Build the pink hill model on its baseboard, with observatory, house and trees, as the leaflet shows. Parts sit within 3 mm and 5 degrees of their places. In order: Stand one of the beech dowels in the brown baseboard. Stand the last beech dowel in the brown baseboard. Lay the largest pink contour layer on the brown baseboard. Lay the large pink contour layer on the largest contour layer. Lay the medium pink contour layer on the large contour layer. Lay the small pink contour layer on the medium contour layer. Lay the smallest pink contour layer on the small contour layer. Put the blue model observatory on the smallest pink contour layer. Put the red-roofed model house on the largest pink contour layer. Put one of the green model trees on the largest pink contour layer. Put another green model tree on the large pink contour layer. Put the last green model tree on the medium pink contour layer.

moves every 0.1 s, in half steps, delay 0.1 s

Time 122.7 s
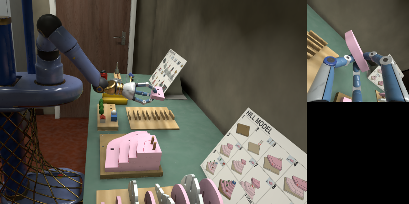C521 R509608548598515512517467407017t500485643i520511646m489502642e398535525

B499497500
B498493500
Ri485489492 B496487500
Rm508503497 B495481500
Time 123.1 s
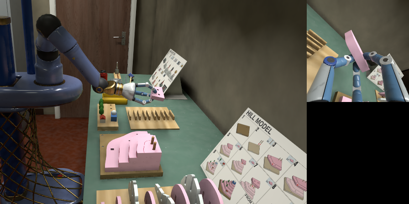C521 R508608545598515512517467407017t500485643i520511646m489502642e397535522

B493476500
Rt500505498 B492472500
Rm508503498 B490468500
B489463500
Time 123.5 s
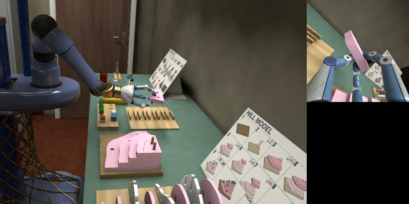C521 R507608533598515512517466407017t500485643i520511646m489502642e397535510

B488460500
B488458500
B487456500
B486454500
